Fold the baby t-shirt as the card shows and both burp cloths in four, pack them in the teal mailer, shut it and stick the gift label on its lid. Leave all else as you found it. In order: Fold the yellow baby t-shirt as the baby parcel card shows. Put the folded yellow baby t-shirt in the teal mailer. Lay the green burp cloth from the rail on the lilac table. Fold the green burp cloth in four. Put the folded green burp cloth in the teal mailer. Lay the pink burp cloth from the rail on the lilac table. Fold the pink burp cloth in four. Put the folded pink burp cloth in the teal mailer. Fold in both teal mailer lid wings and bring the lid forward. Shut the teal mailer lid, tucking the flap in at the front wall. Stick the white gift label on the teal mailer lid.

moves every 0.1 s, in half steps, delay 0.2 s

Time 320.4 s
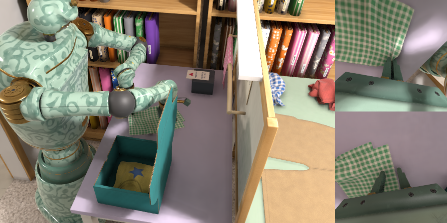C541 R503734486506600504528502404032e464650427 L458734507505600494402503479004e465685582

R499504499
R499504499
R499504501500500500494
R499504504
R499504504500500500491
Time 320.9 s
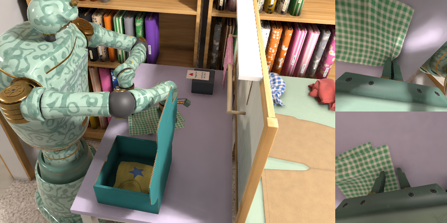C541 R503735486506600504528502404029e464651428 L458734507505600494402503479004e465685582

R499504504
R499504504500500500493
hold
R497504503497500500495
R499504504
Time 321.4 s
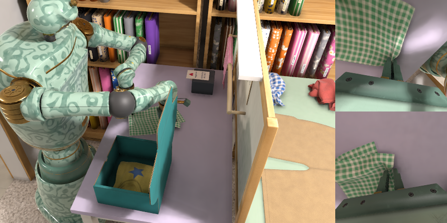C541 R503735487506600504528502404013e464651428 L458734507505600494402503479004e465685582

R499504504500500500495
R499504504
R497504503
hold
hold
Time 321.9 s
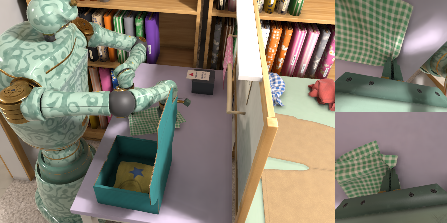C541 R503735488506600504528502404002e464651429 L458734507505600494402503479004e465685582

R499502501
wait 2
R499498501
R497494503499500499500
R497488503
R496480504
R497474506499500501500
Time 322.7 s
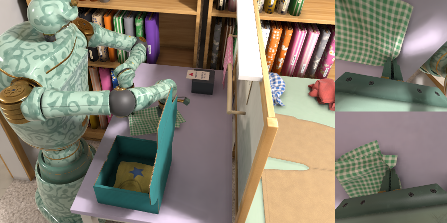C541 R503734488507600503528501404002e464650430 L458734507505600494402503479004e465685582

R496472507497500500500
R496472507
R496472507
R494472508
R494472511
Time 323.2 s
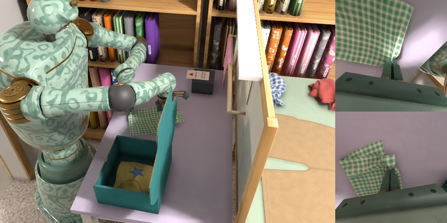C541 R502727490507600502528500404002e464645431 L458734507505600494402503479004e465685582

R494470514499498499500
R493468516
R493468516500498500500
R493468516501498499500
R494472517
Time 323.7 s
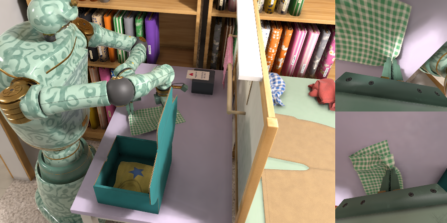C541 R500720493507600502529499404002e463641432 L458734507505600494402503479004e465685582

R494476517500498500500
R497482517500498500500
R497488517
R500494517501498499500
R503498517501496499500
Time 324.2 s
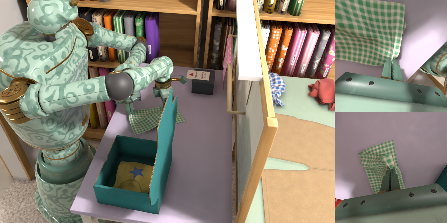C541 R499714498508600502531500405002e463638435 L458734507505600494402503479004e465685582

R504502516500496500500
R503504517500496500500
R504504516500496500500
R504504513
R504506510499496499500
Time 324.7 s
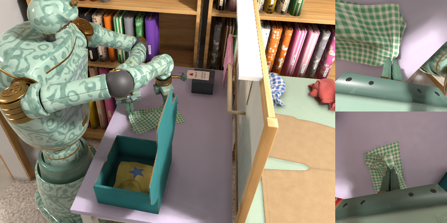C541 R500715502508600503534500406002e462639439 L458734507505600494402503479004e466685582

R504506507
R504508501501496499500
R504512496
R506516489500498500500
R507518487500498500500
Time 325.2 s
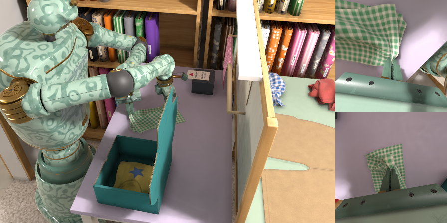C541 R502717503508600503537500407002e462641441 L458734507505600494402503479004e465685582

R509520486500496500500
R507522484
R506524486
R503522489500498500500
R503522492
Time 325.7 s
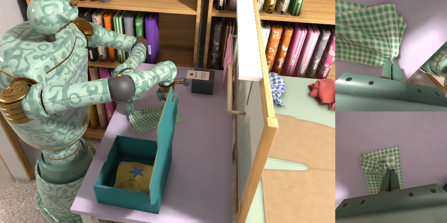C541 R504723500508600503539500408002e463645439 L458734507505600494402503479004e465685582

R503524492
R503526492499500501500
R501526493
R500524494
R500520494
